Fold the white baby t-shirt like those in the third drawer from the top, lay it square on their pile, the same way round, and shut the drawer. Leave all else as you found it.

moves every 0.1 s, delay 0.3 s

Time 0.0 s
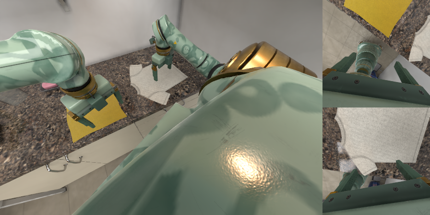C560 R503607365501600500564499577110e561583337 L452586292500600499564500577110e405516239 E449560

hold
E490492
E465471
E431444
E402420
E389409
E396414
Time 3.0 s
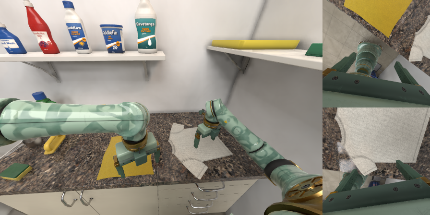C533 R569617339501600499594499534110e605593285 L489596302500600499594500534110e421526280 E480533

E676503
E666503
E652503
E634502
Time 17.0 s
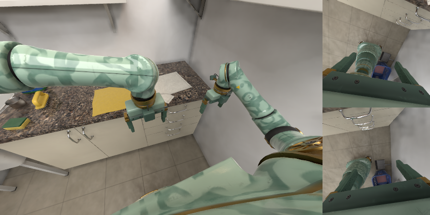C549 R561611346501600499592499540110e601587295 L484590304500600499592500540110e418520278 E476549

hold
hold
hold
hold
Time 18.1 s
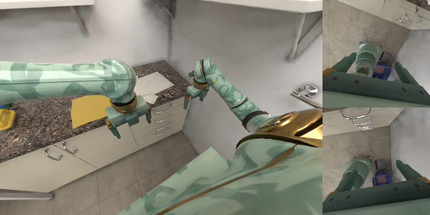C549 R546612354501600500586499551110e592587307 L475591301500600499586500551110e413519267 E469549

R500523499e500523501 L500523499e501515504
R500522499e501522502 L500521500e500515504
R500523500e500523501 L500522500e500516504
R500524500499500499500e499523501 L500521500e500515504
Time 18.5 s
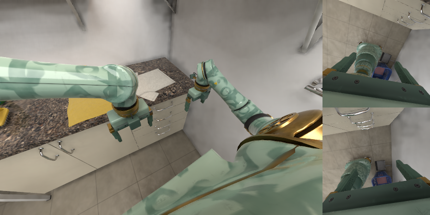C549 R547613351501600499586500552110e593588304 L476592299500600499586500551110e415514266 E469549

R500523500e499522502 L500519499e500513504
R500525500499500499500e499522503 L500520499e500514504
R500525500498500499500e500521504 L500518499e501512504
R500519501e501517506 L501513499e501509502
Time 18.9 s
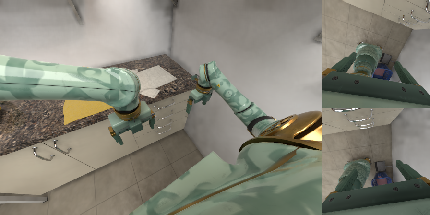C549 R549614348501600499586499552110e595588302 L478592296500600499586500552110e417512265 E469549

R500510500 L501507499e502501500
R500502500 L501501499
hold
hold
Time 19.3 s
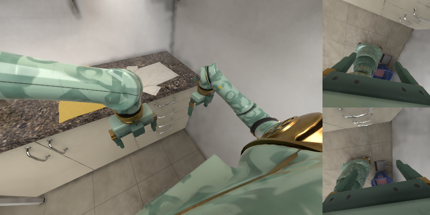C549 R551614345503600497586499552110e597588300 L480590292500600499586500552110e419507263 E469549

hold
hold
R500502499 L500502500
R500508499e500507501 L500508500e500505502
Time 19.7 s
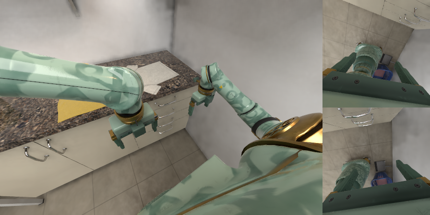C549 R551614345503600497586499552110e597588300 L480589292500600499586500552110e420505263 E469549

R500516500e500515502 L499515500e500511503
R500523501499500499500e500522502 L499522500e499517505
R500529501e497525501 L500525501e499519507
R500534500498500499500e496528500 L500528500499500499500e500521508
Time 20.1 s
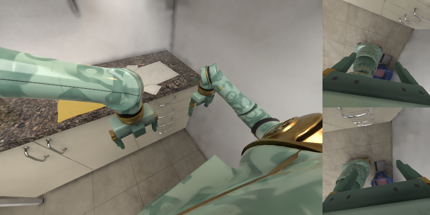C549 R551615345503600497586499552110e597588300 L480590292500600499586500552110e421505263 E469549

R500532500497500498500e497526502 L500525499e499520507
R499531500497500498500e497524503 L500523499e499520507
R499527500498500499500e498521503 L501519500e499518507
R500527499498500499500e498522503 L501520499e499518507
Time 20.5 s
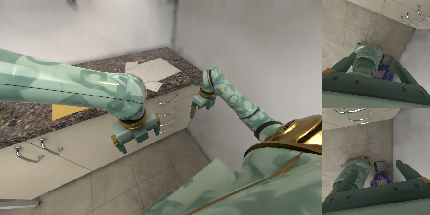C549 R554617341504600495586499552110e599589296 L482591288501600499586500552110e423504262 E469549

R500528500498500498500e498522503 L500521500e500518507
R500527500497500498500e498521504 L499520500e499517507
R500527500497500499500e498521504 L500520500e500516507
R500527500498500499500e498522504 L501520499e500517507
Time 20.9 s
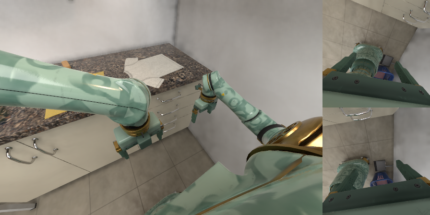C549 R556620337506599491586499552110e600589293 L485591284501600498586500552110e425502261 E469549

R500529500498500498500e498523504 L500521499e500517507
R500529500497500498500e498522504 L500520499e500516507
R500524499497500498500e499519505 L500516499501500501500e501513505
R500515499e502514505 L501510499e501509503
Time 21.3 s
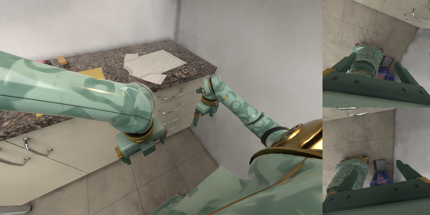C549 R558623333508599487586499552110e602589290 L487591280501600498586500552110e427500259 E469549

R500506499 Le501502500
hold
hold
hold
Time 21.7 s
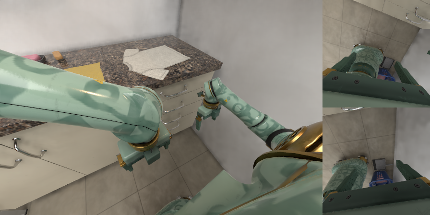C549 R561624328511598484586499552110e605588288 L490588275500600499586500552110e430497257 E469549

R500501500
R500501500500499500460 L499500499
R497504502504495500460 L492501498501501500500
R494508505508491499460 L483502498502502501500
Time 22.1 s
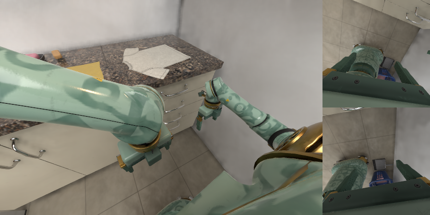C549 R561623328511598484586499552110e605588288 L490588275500600499586500552110e431496256 E469549

R493510506510489498480 L479503497502503501500
R493511506510488499500 L478502497503503501500
R492511506510488499500 L479503497503502501500
R492510506511488499500 L479502497502502501500
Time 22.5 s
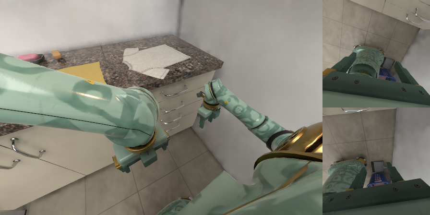C549 R560625329512599490582496557056e604590286 L487588274500600500586500550110e428495255 E469549

R492510506511488499500 L479502498502502501500
R492510506510488498500 L478503497502502502500
R492509506510488498500 L479503497503503502500
R492509506510488499500e486517476 L479502498
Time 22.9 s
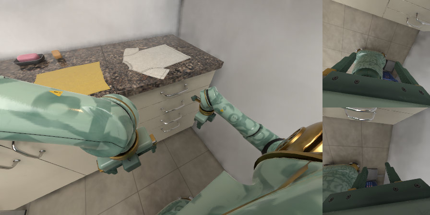C549 R557630332514599507570485569050e600596281 L478589273499600504588499547110e421495252 E469549

R492509505510488499500 L479502498502502501500
R492509506510488499500 L479503497503502501500
R492510506510488499500 L479502497503503501500
R492509505511488499500 L479502497502502502500
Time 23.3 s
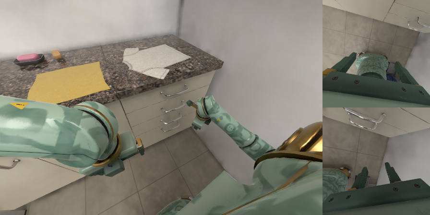C549 R553634335513596524556473578050e595602273 L469590273497600508590499544110e413495247 E469549

R492509505511488498500 L479502497502502502500
R492509505510488498500 L479502498502502502500
R491509506510488499500 L478502498503503501500
R490509505510488499500 L479503497503502501500
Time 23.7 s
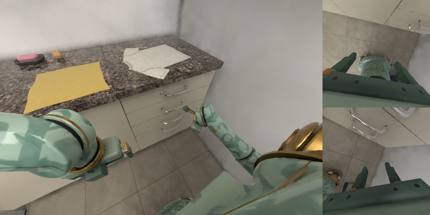C549 R550638338509591540541460582050e590607263 L460591272496599512591499541110e406496243 E469549

R491509505511488499500e500499483 L479503496502502501500
R491509505510488499500 L479502497502502502500
R491508505510488499500 L480502498502502502500
R490508505511488499500e507496493 L479502498502502501500
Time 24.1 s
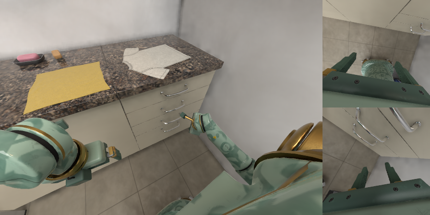C549 R546642340502584553526448581050e588608254 L451593271495599516593498537110e399498236 E469549

R490509505510488499500 L479502497503502501500
R490508505510487499500 L478502497503503501500
R491508504510487499500 L479502497502503502500
R491508504510488499500 L479503497502502502500e483515480
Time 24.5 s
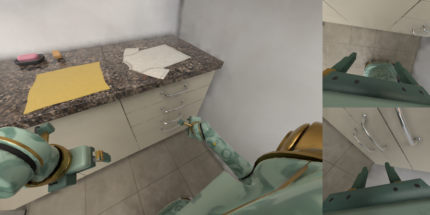C549 R542646342493576565511436576050e589607249 L442594270494598519594499534110e392500229 E469549

R490508505510488499500 L479502498502502501500e481522477
R489508504511488499500e506497503 L479502498502502501500e482520475
R489508504511488499500e509496507 L479502497503502501500e485519475
R490508503510487499500e509495509 L479502497503502502500e486520474
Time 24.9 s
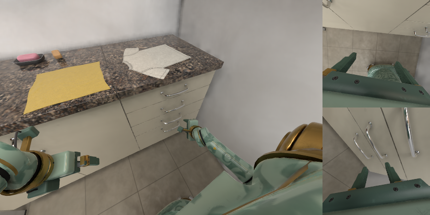C549 R537650345482566573497425567050e591606248 L433595269494597523595499531110e385505221 E469549

R490508503510487499500e506497509 L478502497502502502500e488519474
R490507503509488499500e503499508 L480502498502502501500e491518476
R493504502505493500500e501500505 L488501498
R498501500502498500500e500500502
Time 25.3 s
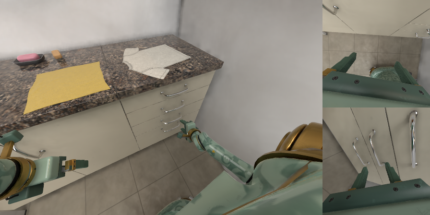C549 R533654347469555578485416553050e594605250 L424596268493596526596499527110e378514209 E469549

hold
R501500500500500500500
R500499500 L500500500
hold
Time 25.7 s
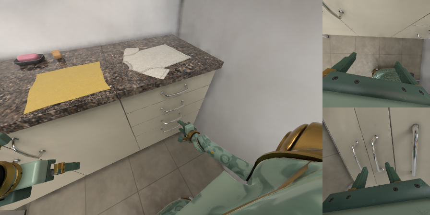C549 R530656348461548579479412543050e595604252 L418597267493596528597499526110e375519203 E469549

hold
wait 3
R497503505500500500488
R494508511
R493510514
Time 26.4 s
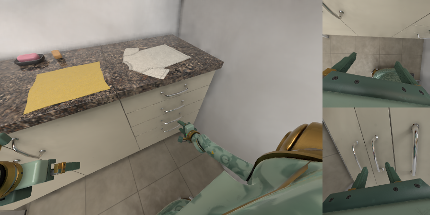C549 R530656347461548579479412543050e595604252 L418597268493596528597500526110e375519203 E469549

R493510514
R492509514e492504517
R492510514500499500500
R493510515
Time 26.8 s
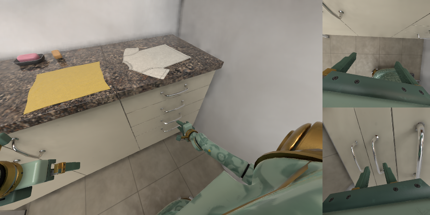C549 R529659351461548579479412543038e592606256 L418597268493596528597500526110e375519203 E469549

R493510514
R492510515
R491510516
R491510517
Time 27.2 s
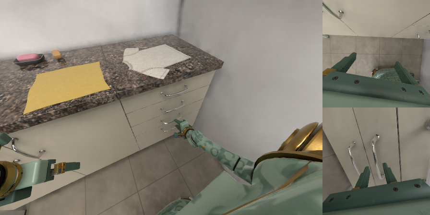C549 R526663358461548579478412543038e588608262 L419596267493596528597500526110e375518203 E469549

R491510516
R494506510
hold
hold
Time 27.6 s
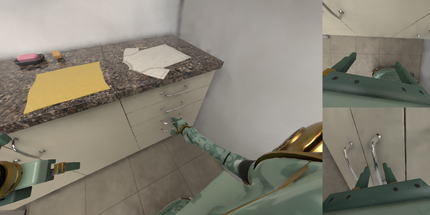C549 R522668365461548579478412543038e580610268 L418596267493596528597500526110e375518203 E469549

hold
R500500500500500500462
R500499500
hold
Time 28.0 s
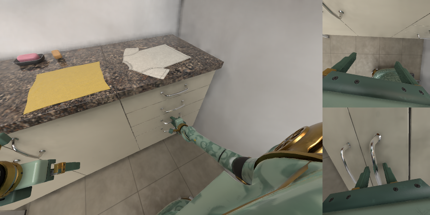C549 R521670368461548579478412543038e578611271 L418596268493596528597500526110e375519203 E469549

hold
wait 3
R501499498
R502499496
R504499493
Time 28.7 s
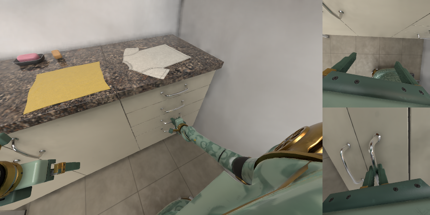C549 R521669368461548579479412543012e577611271 L418597267493596528597500526110e375518203 E469549

R506499489
R508499485
R510499480
R512499477
R513499477
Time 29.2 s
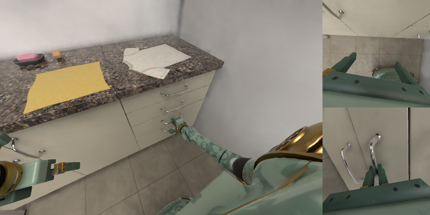C549 R521669367461548579479412543012e578611269 L419597267493596528597500526110e375518202 E469549

R512499479
R512499480
R513500479
R513500479
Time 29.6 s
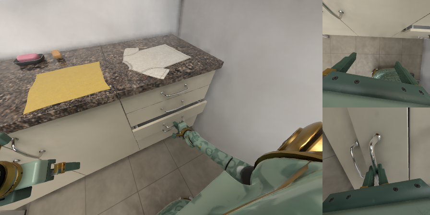C549 R525669358461548579480412543012e582610261 L418596267493596528597499526110e375518203 E469549

R513500480
R513500480
R514500479
R514500479
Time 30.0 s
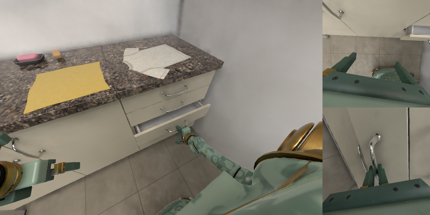C549 R529669349461548579480412543012e585609252 L419597267493596528597499526110e375518203 E469549

R514500479
R514500480
R515500479500500498500
R515500479500501498500
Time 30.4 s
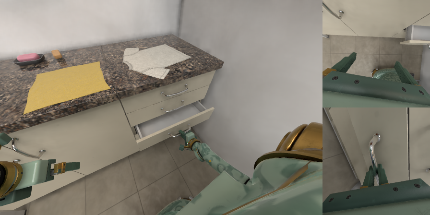C549 R533669340460548578480412543012e587607243 L419597267493596528597499526110e375519203 E469549

R514500479500502498500
R514500480
R514500479
R515500479
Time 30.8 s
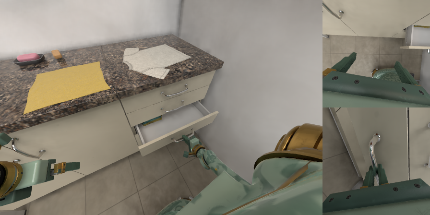C549 R538669331460548578480412543012e588605234 L419597267493596528597499526110e375518203 E469549

R514500479
R514500479500501498500
R514500479
R514499478500501497500
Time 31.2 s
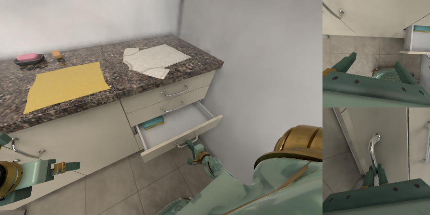C549 R542669323461548579481412544012e586602224 L419597267493596528597499526110e375518203 E469549

R514499478
R513499478
R513499479
R513499479
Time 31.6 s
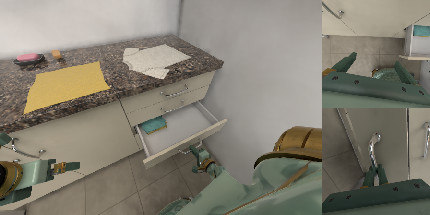C549 R546669314462548579481412544012e584598216 L419597267493596528597500526110e375518203 E469549

R512499481
R510499484
R500499500501500500500
hold
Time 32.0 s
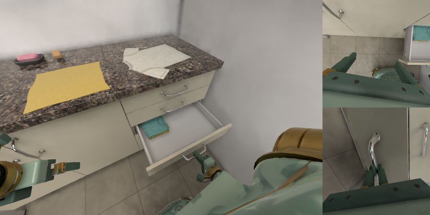C549 R551669305462548579481412544012e582594209 L419597267493596528597500526110e375518203 E469549

hold
hold
hold
R500499500500500500500
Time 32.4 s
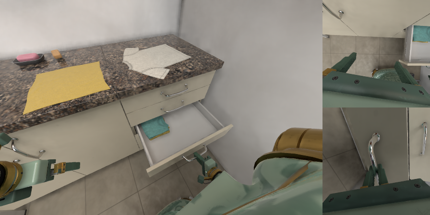C549 R551669304462548579482412544011e581594208 L418597267493596528597500526110e375518202 E469549

R499499502
R497499505
R495499509
R494499513
R492499516
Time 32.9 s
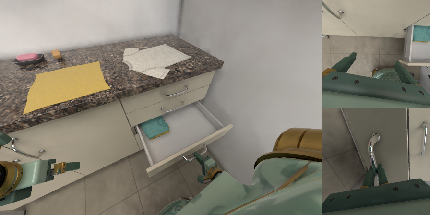C549 R551669305462548579482412544011e582594209 L419597267493596528597499526110e376518203 E469549

R491499519
R490499521
R490499522
R490499522
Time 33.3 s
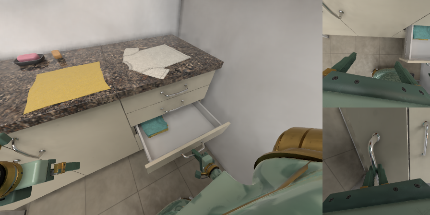C549 R548669310462548579482412545011e583596212 L418597268493596528597500526110e375519203 E469549

R490498522
R490498522
R490498522
R490498522
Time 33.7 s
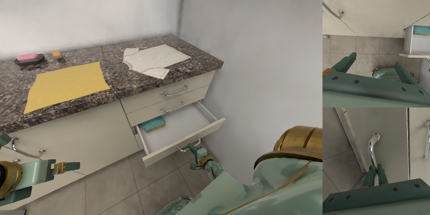C549 R544669319463548579482413545011e585600220 L418597268493596528597500526110e375519203 E469549

R490498521
R490498521
R490498522
R490498522
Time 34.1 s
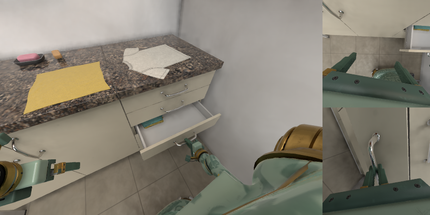C549 R539669328463549579482413545011e586603228 L418596268493596528597500526110e375518203 E469549

R490498522
R490498521
R490498522
R490498521501499501500
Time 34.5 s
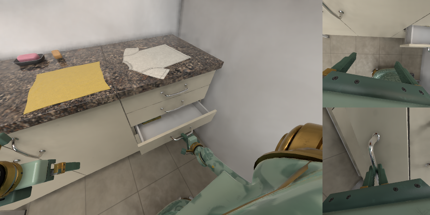C549 R535669337463549579482413545011e586606237 L418596268493596528597500526110e375518203 E469549

R490498521
R490498521
R489498522
R489498522
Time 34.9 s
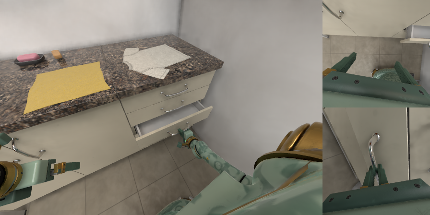C549 R531669346463548579482412545011e585609247 L419596268493596528597500526110e375519203 E469549

R490498520
R491498517
R492498515
R493498514
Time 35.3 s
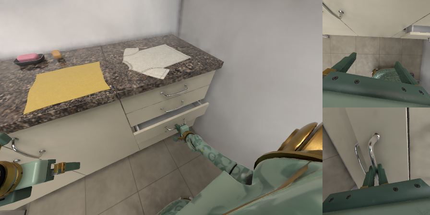C549 R527669355463548579482412545011e583610256 L418596267493596528597500526110e375518203 E469549

R494498512
R495498510501499500500
R495498509
R496498508
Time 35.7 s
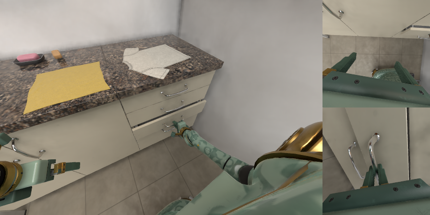C549 R524669362463548579482412545011e580611263 L418596267493596528597500526110e375518203 E469549

R496498506
R498498503
R499498500
R500498499
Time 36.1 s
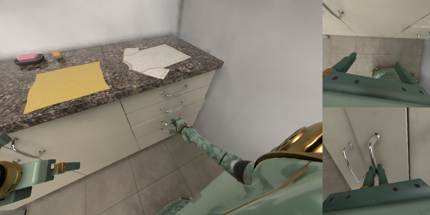C549 R522669366462548579482412544011e578611267 L419597267493596528597500526110e375518203 E469549

R500498499
hold
hold
R500498498500500500525
hold
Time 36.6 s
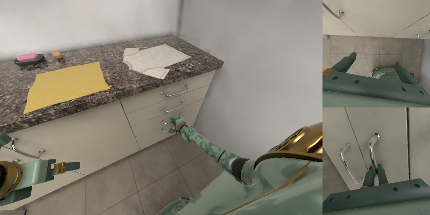C549 R521669367462548579482412544011e577611269 L419596267493596528597500526110e375518203 E469549

hold
hold
R502499497
R505494491501499499500
R508491486501498498500
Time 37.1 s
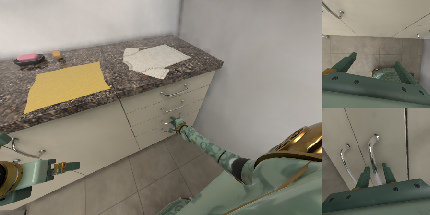C549 R521669367462548579482412544036e577611269 L418597268493596528597500526110e375519203 E469549

R509489483501498498500
R509489483501498499500
R510487482
R511486481500500500500
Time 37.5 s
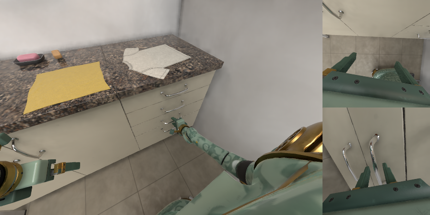C549 R522667364462548579480412543036e581610267 L418597267493596528597499526110e375519203 E469549

R511485479
R511485479
R511485480
R511485480
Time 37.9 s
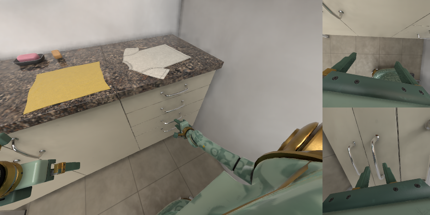C549 R526662356461548579478412543036e589607260 L418597267493596528597499526110e375519203 E469549

R511486480
R509488484
R504494492
R501498498
